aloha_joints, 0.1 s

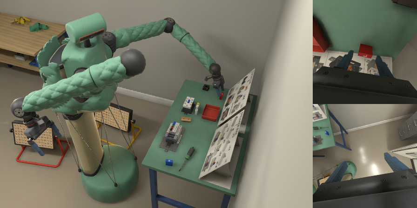R joints 131 16 60 138 -112 -92 31, 103 -658 521, 41 -15 -90, -22 -97 6, 110. L joints 85 50 -108 87 -101 47 -157, 909 352 61, 34 -13 -93, 34 94 0, 66. Torso joints 796. Base. Camera 748 -1362 1534, -15 71 -69, 98 18 -3
[1.482, 0.870, -1.887, 1.515, -1.764, 0.827, -2.744, 0.60, 2.285, 0.282, 1.040, 2.405, -1.948, -1.603, 0.548, 1.00, 0.796, 0.000, 0.000, 0.000]

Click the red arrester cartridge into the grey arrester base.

[1.456, 0.854, -1.888, 1.489, -1.773, 0.804, -2.746, 0.60, 2.284, 0.282, 1.040, 2.405, -1.947, -1.603, 0.548, 1.00, 0.796, 0.000, 0.000, 0.000]
